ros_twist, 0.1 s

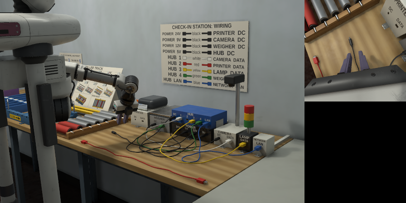R 724 209 78, 13 49 -86, 96 -26 -1, 22. Base. Camera -360 -1030 523, 71 67 -21, 68 -73 -4

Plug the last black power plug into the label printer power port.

twist: {linear: {x: -0.009, y: 0.137, z: -0.091}, angular: {x: -0.01, y: 0.00, z: 0.26}}
gripper: {position: 0.022}
cmd_vel: {linear: {x: 0.000, y: 0.000}, angular: {z: 0.00}}
